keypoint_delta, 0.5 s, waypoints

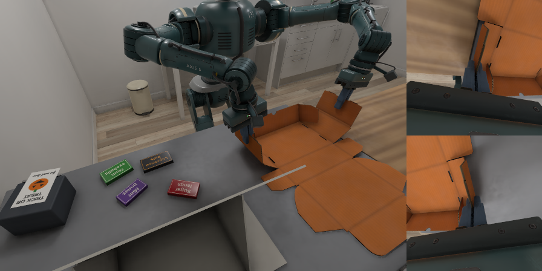R 113 387 460, 18 98 9, -89 20 -41, 2. L 468 387 625, -18 98 -10, -89 -20 -41, 2. Base. Camera 489, -3 63 78, 100 5 0

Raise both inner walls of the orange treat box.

R572469618421509461429495464 L363469518577509539570495535 B500500500
